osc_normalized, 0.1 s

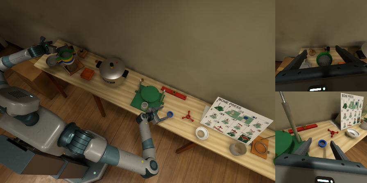R 594 -579 112, 69 -52 -50, -60 -80 0, 83. L 642 423 345, 81 14 -57, 17 -98 0, 128. Base. Camera 40 -532 1411, 43 16 -89, 44 -90 5

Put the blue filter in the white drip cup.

[0.014, -0.027, -0.034, -0.004, 0.000, -0.005, -0.30, 0.000, 0.000, 0.000, 0.000, 0.000, 0.000, -1.00, 0.000, 0.000, 0.000]
